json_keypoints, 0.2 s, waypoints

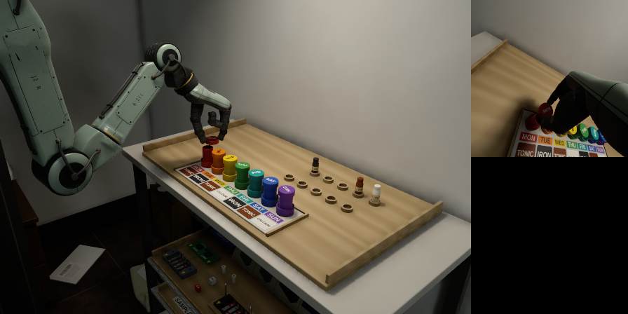R 410 298 107, 1 0 -100, 92 40 1, 18, tips 20 31 149, 20 82 150, 8 54 76, -13 51 68. Base. Camera 485 -733 528, -1 90 -43, 100 1 0
{"arm": {"points": [408.2, 297.6, 227.2, 391.9, 290.1, 107.0, 427.1, 305.4, 107.4], "thumb": [19.6, 30.8, 148.7], "index": [19.9, 82.3, 150.1], "middle": [8.2, 54.2, 75.6], "ring": [-13.3, 50.9, 67.6]}, "base": [0.0, 0.0, 0.000]}

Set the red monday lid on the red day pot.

{"arm": {"points": [396.8, 290.5, 222.3, 386.3, 285.7, 102.3, 407.9, 296.1, 102.4], "thumb": [20.6, 35.3, 147.7], "index": [20.9, 77.8, 149.1], "middle": [8.2, 53.7, 76.6], "ring": [-13.3, 51.9, 67.6]}, "base": [0.2, 0.0, 0.000]}
